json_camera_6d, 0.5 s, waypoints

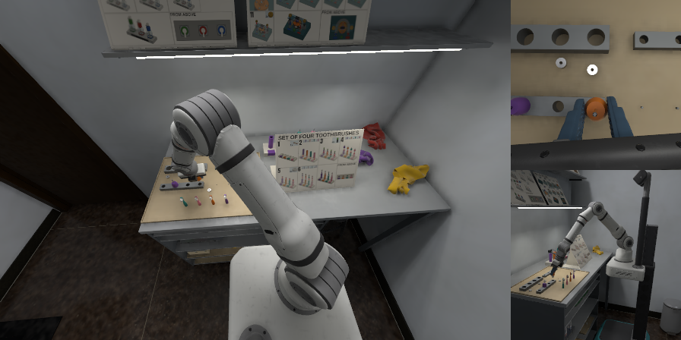R -286 33 847, -7 28 96, 98 -14 11, 28. Base. Camera 759, 0 -63 -77
{"arm": {"position": [-0.286, 0.033, 0.847], "rotation": [-0.164, -0.949, 0.270, 0.984, -0.139, 0.110], "gripper": 0.028}, "base": [0.000, 0.000, 0.000]}

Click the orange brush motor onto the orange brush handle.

{"arm": {"position": [-0.135, -0.088, 0.894], "rotation": [0.027, -0.958, 0.284, 1.000, 0.023, -0.019], "gripper": 0.000}, "base": [0.000, 0.000, 0.000]}
